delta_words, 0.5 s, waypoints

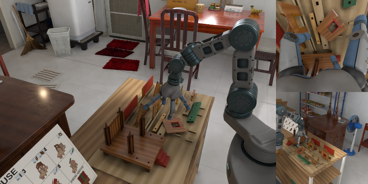R 132 722 886, -14 99 -1, 14 1 -99, 97, tips 0 -58 157, 116 0 145, 0 58 157, -116 0 145. Base. Camera 870, -1 57 82, 100 2 0

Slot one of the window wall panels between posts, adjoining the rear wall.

R up 4 tipaway 0 close 17t500510500i508500493m500491500r492500493 B500500501
